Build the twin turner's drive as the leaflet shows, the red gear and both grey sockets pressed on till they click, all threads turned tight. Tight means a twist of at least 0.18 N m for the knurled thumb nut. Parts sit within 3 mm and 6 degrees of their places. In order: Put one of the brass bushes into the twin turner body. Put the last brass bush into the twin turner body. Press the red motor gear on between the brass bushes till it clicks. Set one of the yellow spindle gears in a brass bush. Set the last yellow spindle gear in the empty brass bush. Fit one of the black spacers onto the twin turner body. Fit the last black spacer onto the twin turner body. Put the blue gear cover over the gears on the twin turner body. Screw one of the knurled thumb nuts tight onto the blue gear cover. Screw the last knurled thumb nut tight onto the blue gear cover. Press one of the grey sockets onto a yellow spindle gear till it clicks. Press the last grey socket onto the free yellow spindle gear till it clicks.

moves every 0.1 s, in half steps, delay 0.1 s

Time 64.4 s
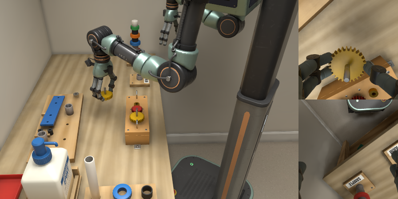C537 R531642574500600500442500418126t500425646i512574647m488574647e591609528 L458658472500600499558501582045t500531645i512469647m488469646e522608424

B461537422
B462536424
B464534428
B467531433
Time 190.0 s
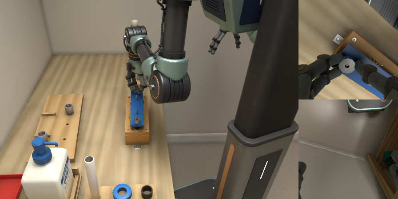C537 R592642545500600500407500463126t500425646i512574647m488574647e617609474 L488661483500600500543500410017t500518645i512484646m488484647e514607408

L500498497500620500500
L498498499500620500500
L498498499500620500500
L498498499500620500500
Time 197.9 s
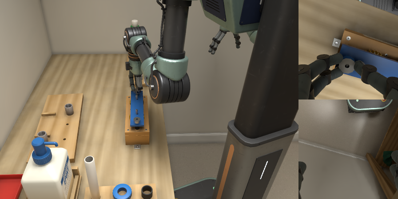C537 R592642545500600500407500463126t500425646i512574647m488574647e617609474 L488661483500600501521501402015t500517645i512484646m488485646e514607408

L498498499500604500500
L500498500500592500500
L501498498499568502500
L501498498499552502500
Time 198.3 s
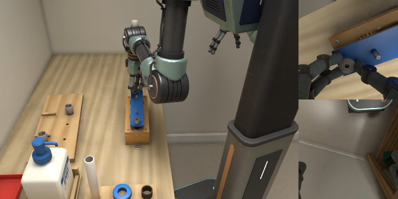C537 R592642545500600500407500463126t500425646i512574647m488574647e617609474 L488661483500600500449501414015t500516645i512484646m488486646e513607408

L501498498500548500500
L501498498500546500500
L501498498500546500500
L501498498500546500500
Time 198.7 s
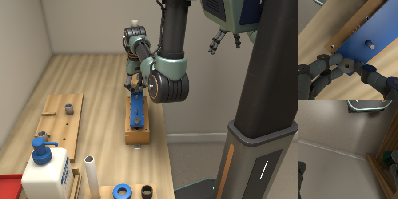C537 R591642545500600500407500463126t500425646i512574647m488574647e617609474 L487661483500600500424500435014t500516644i512484646m488486646e514607408

L501498498500546500500
L501498498500546500500
L503498497500546500500
L503498497500540500500
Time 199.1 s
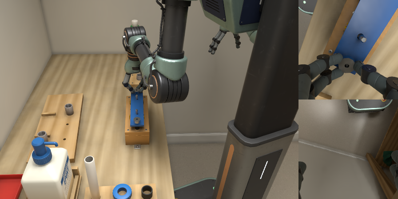C537 R591642545500600500407500463126t500425646i512574647m488574647e617609474 L487661483500600500409500459014t500516644i512484646m488486646e513607408

L503498497500528500500
L503498497500520500500
L501498496500516500500
L501498496500516500500
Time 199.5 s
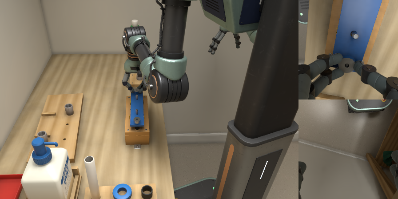C537 R591642545500600500407500463126t500425646i512574647m488574647e617609474 L487661484500600500402500481014t500516644i512484646m488487646e513607408

L501498496500516500500
L501498496499516502500t500481491i500517493
L502498494499516502500
L502498494500516500500
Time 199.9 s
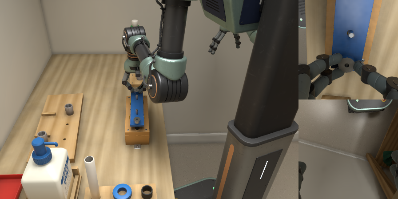C537 R592642545500600500407500463126t500425646i512574647m488574647e617609474 L487661484500600500400500491014t500516644i512483646m488487646e513607409

L502498494500516500500
L502498494500516500500
L502498494500516500500
L501498498500500500500
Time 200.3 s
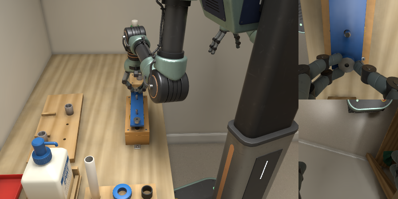C537 R591642545500600500407500463126t500425646i512574647m488574647e617609474 L487661484500600501400500502014t500516644i512483646m488487645e513607408

hold
hold
hold
hold
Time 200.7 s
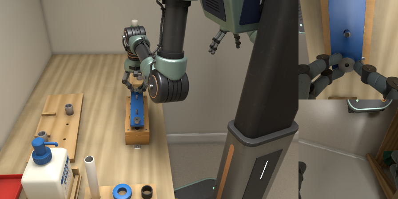C537 R592642545500600500407500463126t500425646i512574647m488574647e617609474 L487661484500600500400500500014t500516644i512483646m488487645e513607409

Lt500482492i500516494m500511495
Lt500492497i500507498m500505498
Lt500501500i500499500m500499500
Lt500502500i500498500m500498500
Lt500503500i500497500m500497500
Lt500503500i500497500m500496500
Lt500509500i500491500m500488500
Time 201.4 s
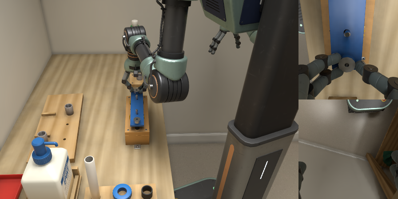C537 R592642545500600500407500463126t500425646i512574647m488574647e617609474 L487661484500600500400500500020t500519645i512480646m488485646e513607409

Lm500486500
Li500495500
L501498498t500503501m500496501
hold
